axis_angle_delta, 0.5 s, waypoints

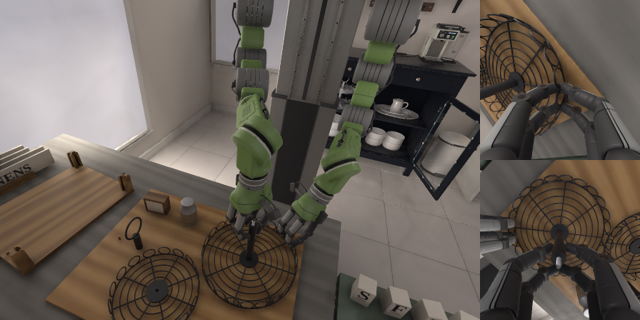R 562 -11 124, 0 1 -100, 82 -57 -1, 14, tips 18 -16 146, 18 14 146, -18 5 143, -18 -8 143. L 479 90 33, 30 -29 -91, -66 62 -42, 0, tips 19 7 146, 18 -7 146, -18 -6 146, -18 8 146. Base. Camera 946 89 614, -77 -26 -59, -36 93 6

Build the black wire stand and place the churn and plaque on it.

right position: -0.8 1.7 0.0; rotation: -0.01 0.00 -1.00 64.3; gripper: 0.0; thumb: 0.0 0.9 -0.3; index: 0.0 -1.1 -0.5; middle: 0.0 -0.4 -0.2; ring: 0.0 0.5 -0.2
left position: 0.0 0.0 0.1; rotation: -0.37 -0.92 0.12 0.4; thumb: -0.1 -1.2 -0.6; index: 0.0 2.6 -1.7; middle: 0.0 2.6 -1.6; ring: 0.0 -1.9 -0.9
base: 0.0 0.0 0.0
